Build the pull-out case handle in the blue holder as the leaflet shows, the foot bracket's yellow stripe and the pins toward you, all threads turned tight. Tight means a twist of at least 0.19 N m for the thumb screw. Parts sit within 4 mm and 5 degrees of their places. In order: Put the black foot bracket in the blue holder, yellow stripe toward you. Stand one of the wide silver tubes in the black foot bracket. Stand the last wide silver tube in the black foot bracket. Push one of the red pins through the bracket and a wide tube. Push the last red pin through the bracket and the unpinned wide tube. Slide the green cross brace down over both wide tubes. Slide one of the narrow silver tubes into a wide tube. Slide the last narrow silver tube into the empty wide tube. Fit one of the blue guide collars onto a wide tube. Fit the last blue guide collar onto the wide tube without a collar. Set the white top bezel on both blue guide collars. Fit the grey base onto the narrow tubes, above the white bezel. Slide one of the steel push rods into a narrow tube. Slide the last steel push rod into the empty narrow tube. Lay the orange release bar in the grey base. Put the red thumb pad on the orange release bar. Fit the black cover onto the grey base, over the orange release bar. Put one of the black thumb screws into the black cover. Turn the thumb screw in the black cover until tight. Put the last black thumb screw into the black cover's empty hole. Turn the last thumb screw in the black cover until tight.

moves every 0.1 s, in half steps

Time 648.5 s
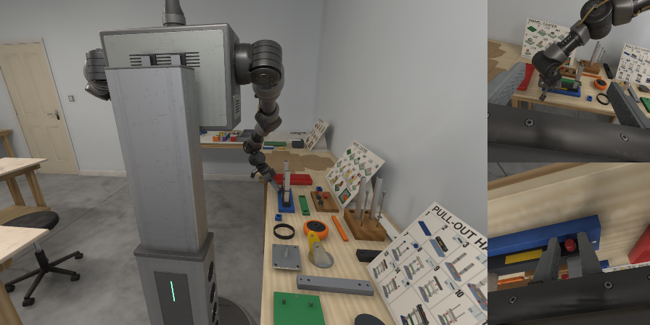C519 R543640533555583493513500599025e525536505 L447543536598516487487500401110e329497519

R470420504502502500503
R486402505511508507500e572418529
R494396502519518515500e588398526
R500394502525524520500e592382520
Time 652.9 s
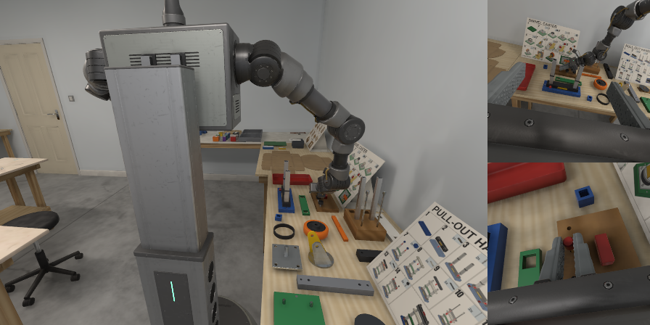C519 R595637517510557582599500488014e590537447 L447543536598516487487500401110e329497519

hold
hold
R500476500
R500448500
R502422500
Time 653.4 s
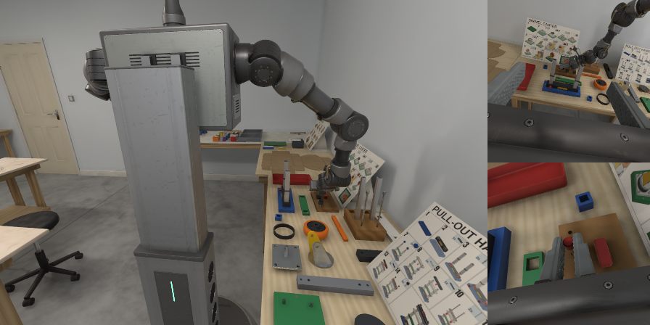C519 R595632517510557581599500487014e593532446 L447543536598515487487500401110e329497519

R500406500498498498500
R500400500487488491500
R496400498477478484500
R484402495470472478500
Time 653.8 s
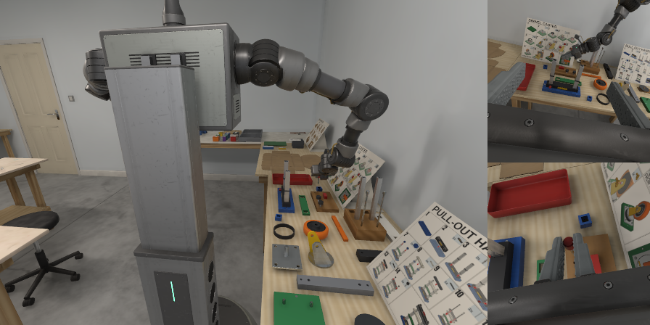C519 R595612517509563577600492495014e603512439 L447543536598515487487500401110e329497519

R465408492468470476500
R437430492466470476500
R413458490466470476500e505464514
R399482491466470476500
